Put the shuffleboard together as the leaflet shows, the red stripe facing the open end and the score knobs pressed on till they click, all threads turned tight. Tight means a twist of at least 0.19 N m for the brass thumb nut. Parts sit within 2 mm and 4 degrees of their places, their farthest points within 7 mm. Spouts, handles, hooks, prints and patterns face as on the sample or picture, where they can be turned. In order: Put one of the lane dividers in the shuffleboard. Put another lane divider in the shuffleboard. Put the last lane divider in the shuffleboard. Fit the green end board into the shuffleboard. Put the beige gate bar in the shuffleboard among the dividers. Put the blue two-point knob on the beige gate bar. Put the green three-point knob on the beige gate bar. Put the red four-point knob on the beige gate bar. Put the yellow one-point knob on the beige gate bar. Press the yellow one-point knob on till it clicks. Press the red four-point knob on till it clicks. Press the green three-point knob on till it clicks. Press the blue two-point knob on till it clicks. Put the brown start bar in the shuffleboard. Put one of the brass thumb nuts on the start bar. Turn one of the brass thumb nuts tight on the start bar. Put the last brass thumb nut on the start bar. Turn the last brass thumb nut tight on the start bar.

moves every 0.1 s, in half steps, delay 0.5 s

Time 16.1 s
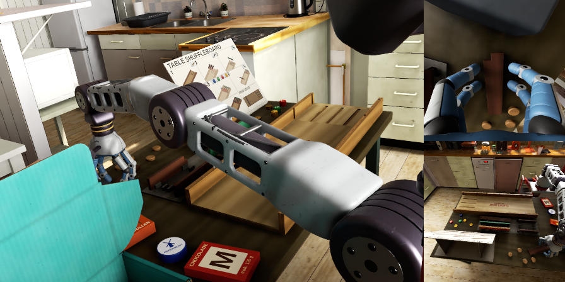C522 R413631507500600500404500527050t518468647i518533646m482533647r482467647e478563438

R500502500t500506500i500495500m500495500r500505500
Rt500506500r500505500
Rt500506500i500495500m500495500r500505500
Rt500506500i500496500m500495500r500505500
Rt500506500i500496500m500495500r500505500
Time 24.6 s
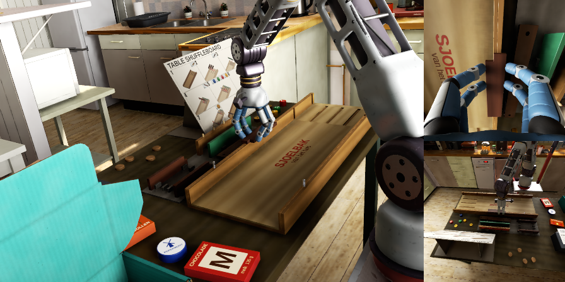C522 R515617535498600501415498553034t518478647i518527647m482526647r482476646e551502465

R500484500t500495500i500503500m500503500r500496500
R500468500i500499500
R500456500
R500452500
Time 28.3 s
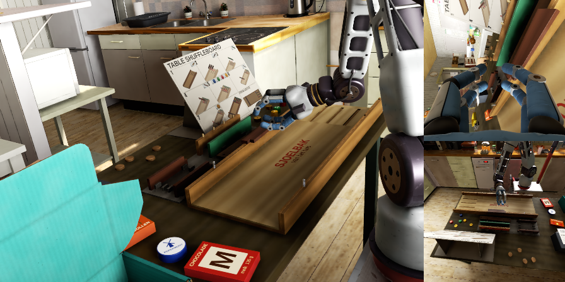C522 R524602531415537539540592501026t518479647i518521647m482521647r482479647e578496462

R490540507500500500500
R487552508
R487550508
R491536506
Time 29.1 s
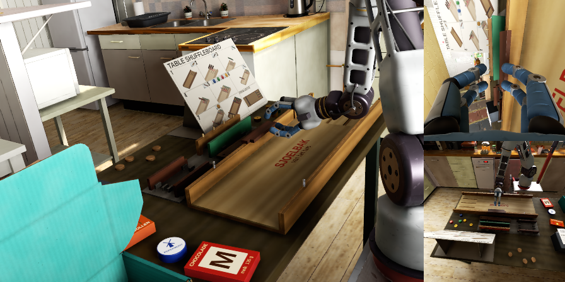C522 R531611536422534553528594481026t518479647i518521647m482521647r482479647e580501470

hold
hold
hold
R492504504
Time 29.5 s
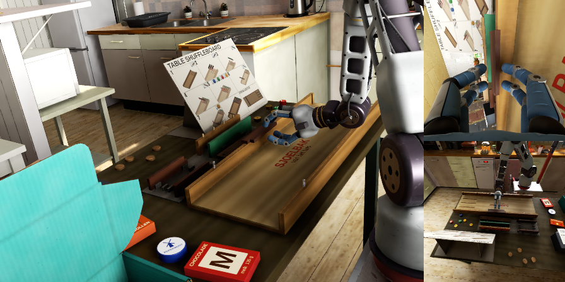C522 R529616537422534553528594481026t518479647i518521647m482521647r482479647e579505475

R483510510
R475514514
R475516516
R479512514
R486508509
R493504502
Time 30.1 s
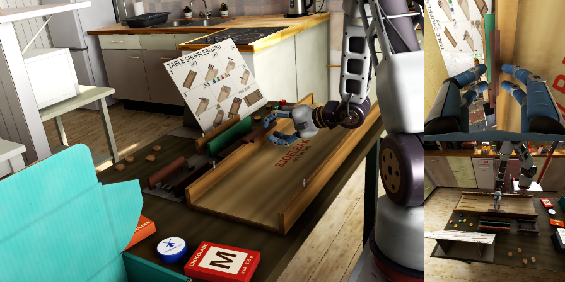C522 R529616537422534553528594481026t518479647i518521647m482521647r482479647e579505475

hold
R500500500
hold
hold
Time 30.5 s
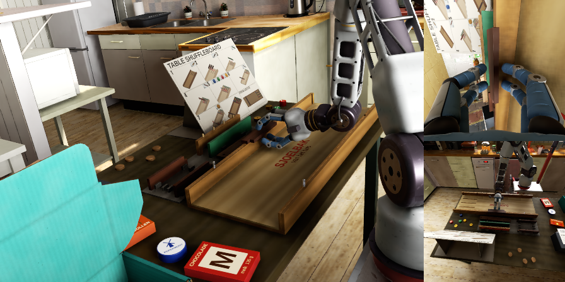C522 R524619540422534553528594481026t518479647i518521647m482521647r482479647e575508479

Rt500503500i500497500m500496500r500504500
Rt500505500i500495500m500494500r500505500
Rt500505500r500505500
Rt500505500i500495500m500494500r500505500
Rt500505500i500495500m500494500r500505500
Rt500505500i500495500m500494500r500505500
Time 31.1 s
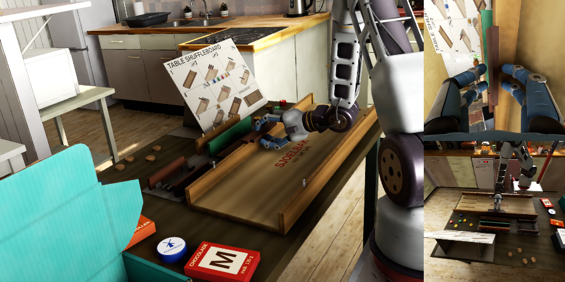C522 R523620541422534553528594481026t518479647i518521647m482521647r482479647e574508479

Rt500505500i500495500m500494499r500506500
R499500502t500500499i500499500m500492499r500501500
Rt500502499i500498499m500496499r500503499
Rt500508497i500489496m500488495r500512495
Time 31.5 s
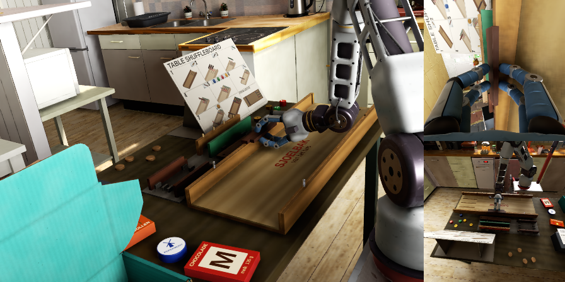C522 R523620541422534553528594481014t518486647i518515647m482514647r482486647e575508479

Rt500515494i500480491m500480490r500521490
Rt500518491i500475487m500473485r500527486
R499494502m500474486
R499484502m500475487
R501464498r500525487
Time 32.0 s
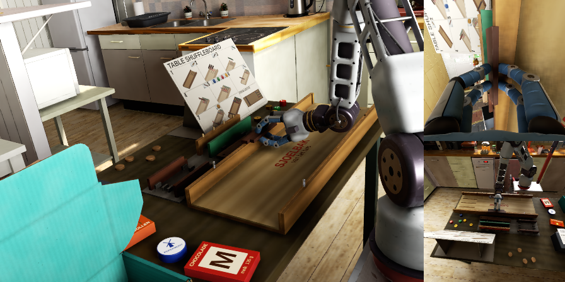C522 R523620541422534553528594481009t518488647i518513647m482512648r482487648e575508479

R506440495i500477489
R514424488
R521424486
R521436486
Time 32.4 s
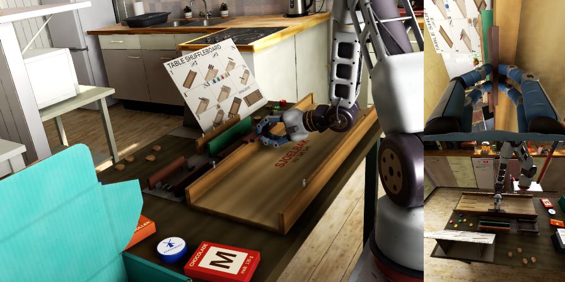C522 R523619541422534553528594481005t518490646i518511646m482510647r482489647e575508479

R517454490
R506472495
R499482504499496502500
R489478514500492503500
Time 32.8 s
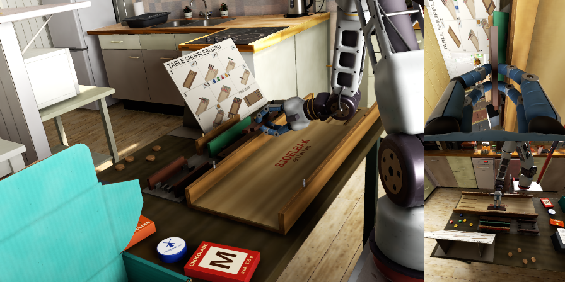C522 R525609540422534553528594481005t518490646i518510646m482510646r482489647e576501470

R484468525502486504500
R476452535504478505500
R471436546503470502500
R470426553500464497500
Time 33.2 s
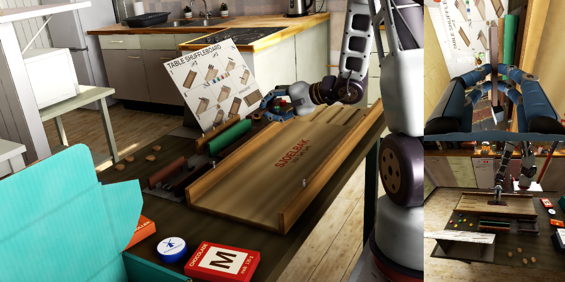C522 R528599538423534553528594481005t518490646i518510646m482510646r482489647e578494460

R477424558496460489500
R494440561490460480500
R512460561486464469500
R534488565483474460500
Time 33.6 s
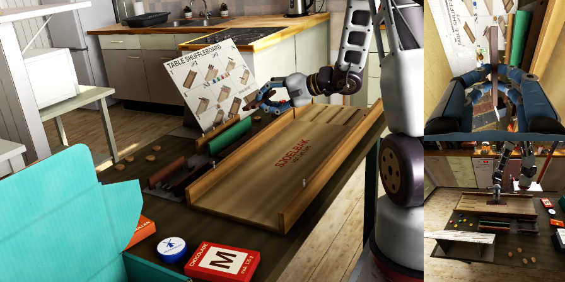C522 R525593542417532546527595485005t518490646i518510646m482510646r482489647e578494460

R552510571480484453500i500478489m500477488r500526486
R567532575478494449500
R572546574480502447500
R575554571483510450500
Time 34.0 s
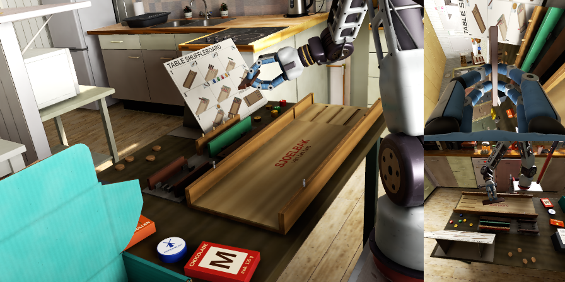C522 R520578553410538522537592490005t518490646i518510646m482510646r482489647e578497464

R577560567483514452500
R579562564486516455500
R579564561488518456500
R578562559491520456500
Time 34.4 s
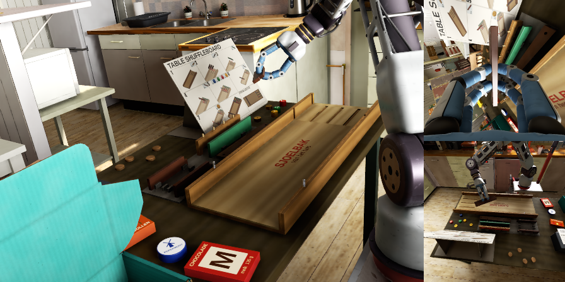C522 R529580566424565504564575485005t518490646i518510646m482510646r482489647e579505475

R580566557491524456500
R579562551494524458500
R575558546496524462500
R567548537498522466500
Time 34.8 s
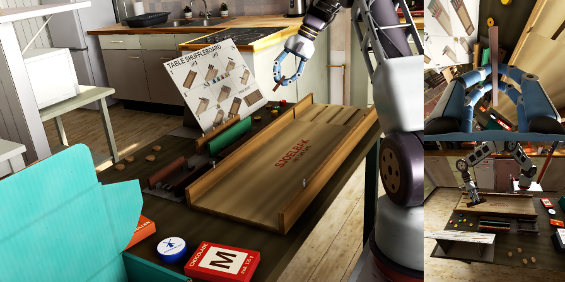C522 R546592580450587499583548472005t518490646i518510646m482510646r482489647e579517488

R556540532499518472500
R540528523500514480500
R526520515501508486500
R514510508502504491500
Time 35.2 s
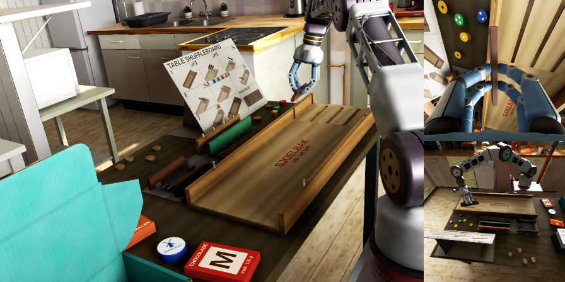C522 R565606592480598499587517455005t518490646i518510646m482510646r482489647e579535500

hold
hold
hold
hold
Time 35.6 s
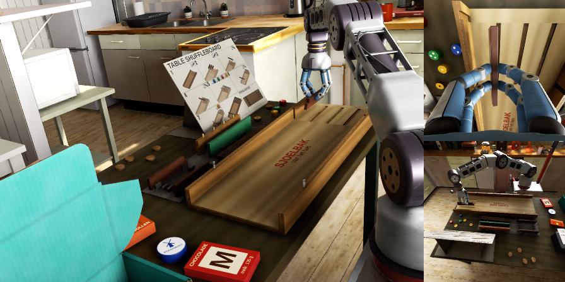C522 R575613598496600499583503445005t518490646i518510646m482510646r482489647e579543504

hold
hold
R500508500496500495500t500518491m500478489r500526485
R500516500493500490500
R496526502489498484500
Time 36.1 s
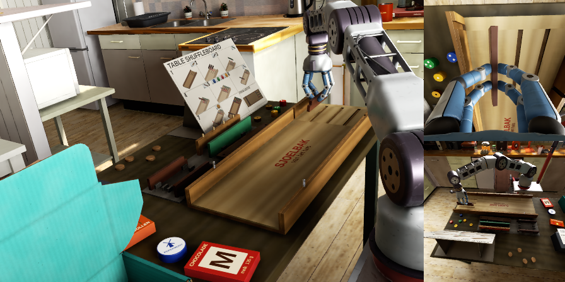C522 R577615599500600500582500443005t518490646i518510646m482510646r482489647e579544505

R498526503489498482500
R498522503491498486500
R500512500
R501504498500500497500
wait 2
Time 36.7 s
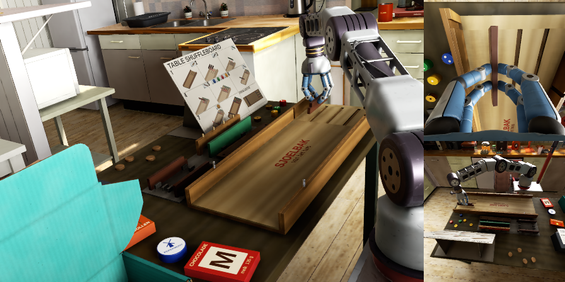C522 R577617599506600496583493444005t518490646i518510646m482510646r482490647e577550507

hold
hold
R500504500497500498500
R500508500496500495500
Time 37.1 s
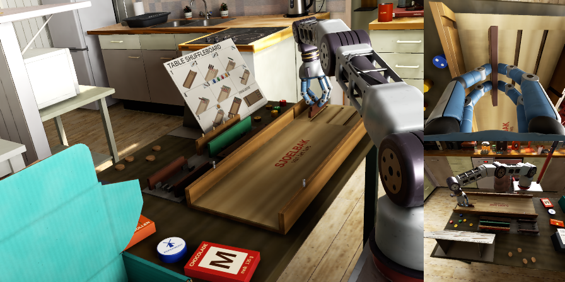C522 R577620599513599492582485445005t518490646i518510646m482510646r482490647e574558510

R499512502496500495500
R500506500
R499512502
R500508500
R500510500
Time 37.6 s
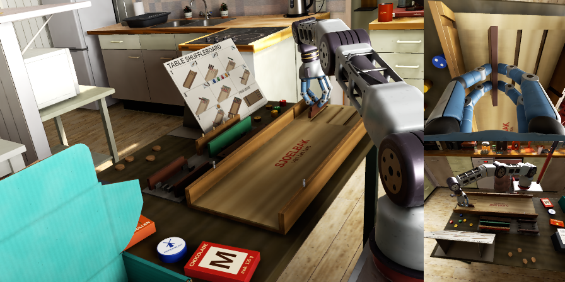C522 R577620599514599492582484445005t518490646i518510646m482510646r482490647e574560510

R501506498
R501506498
R500510500
R500512500
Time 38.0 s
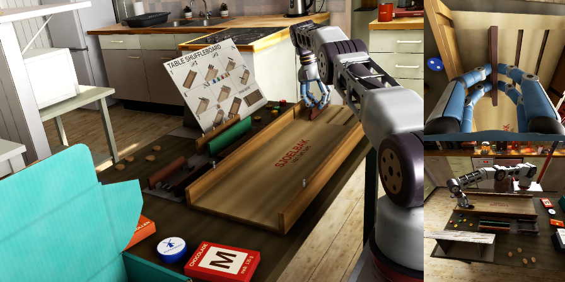C522 R577623599516598491582482445005t518490646i518510646m482510646r482490647e574565511

R500512500
R500514500
hold
hold
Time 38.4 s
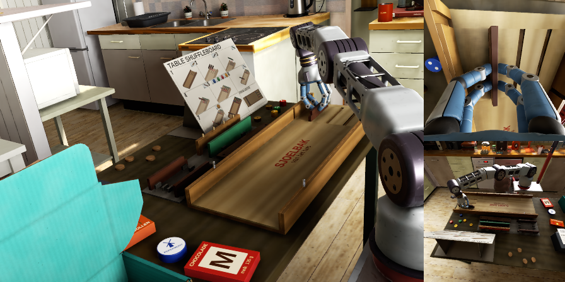C522 R577624599516598491582482445005t518490646i518510646m482510646r482489647e574564511

R500510500t500509496i500488496m500488496r500514494
R500506500t500499500i500499500m500499500r500500501
R500504500i500501500m500501500r500499500
R500502500
Rt500500499r500500499
R500500500t500499500i500500499m500501500r500499500
R500498500t500495500i500504500m500505500r500495500
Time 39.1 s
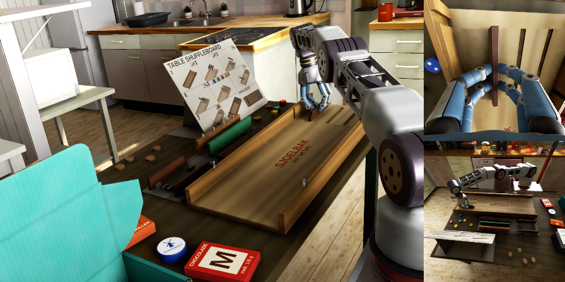C522 R577624599516598491582482445005t518490646i518511646m482510646r482490646e574563511

R500496500t500493500i500507500m500507500r500493500
R500486500t500495500i500506501m500505500r500495500
R498474499i500502500m500502500r500498500
R489460492
R475452484500496500500i500499500
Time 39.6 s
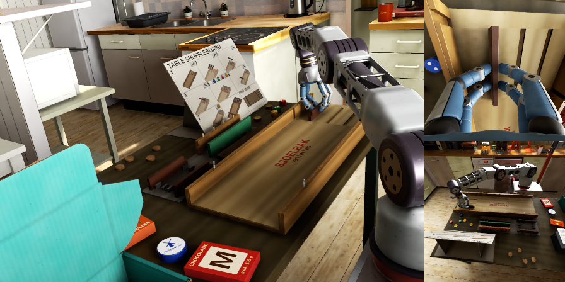C522 R577624599516598490582482445009t518488646i518513646m482513647r482487647e574564511

R453456470499488502500
R434472455496478502500
R416484439494456505500
R398490429492434511500
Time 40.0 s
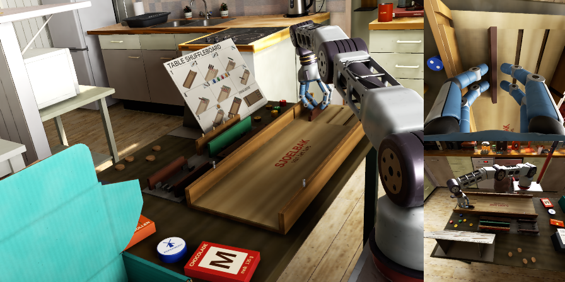C522 R577622599516598491582482445021t518482646i518519646m482518647r482482647e574564511

R389492422490416513500
R383494420490406513500
R381496419490402513500
R383496420489402514500
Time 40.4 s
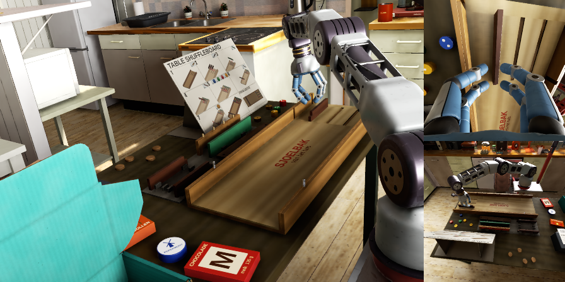C522 R568614594516598491586482452020t518482646i518518646m482518647r482482647e569548506

R384496418490402513500
R384496418492402511500
R382494417493402512500
R383496420493402512500
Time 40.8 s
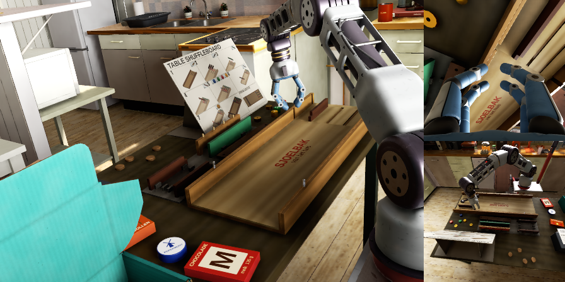C522 R547612578513599493599487504020t518482646i518518646m482518647r482482647e560528494

R383494420494400511500
R381496419496400509500
R384494418496400509500
R383496420497402508500
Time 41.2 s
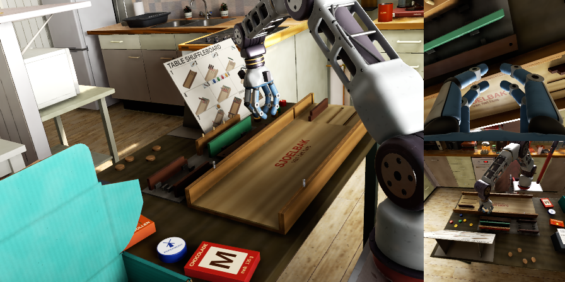C522 R523611562510599495575496567020t518482646i518518646m482518647r482482647e550517482

R384496421498402509500
R385496419500404507500
R392496424500414507500
R397496431501426506500
